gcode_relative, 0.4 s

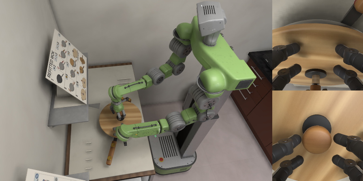R 522 4 173, 0 0 -100, -45 89 1, 46, tips 18 -31 147, 18 31 147, -18 30 146, -18 -31 147. L 506 109 135, 1 -52 -86, 100 3 0, 50, tips 18 33 146, 18 -34 147, -18 -33 147, -18 33 147. Base. Camera 539 723 1327, -12 -62 -78, -99 16 2

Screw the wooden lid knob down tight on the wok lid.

T1 G91 G1 X-12.4 Y8.4 Z-0.8 A0.3 B-0.3 C46.7 S45.6
T2 G91 G1 X0.0 Y0.0 Z0.0 A0.0 B0.0 C0.0 S55.0
